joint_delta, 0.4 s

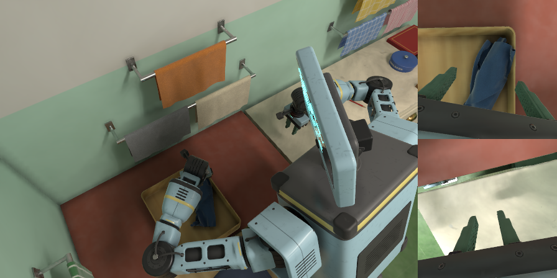R joints 88 58 -76 123 76 -91 -21, 402 -253 95, 0 1 -100, 100 -10 0, 35. L joints 86 60 -69 123 -112 83 41, 457 253 128, 25 -9 -96, -34 -94 0, 103. Torso joints 445. Base. Camera -16 511 1220, 45 -32 -83, -61 -79 -3

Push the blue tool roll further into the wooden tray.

L506476479465562573453507 B500500500
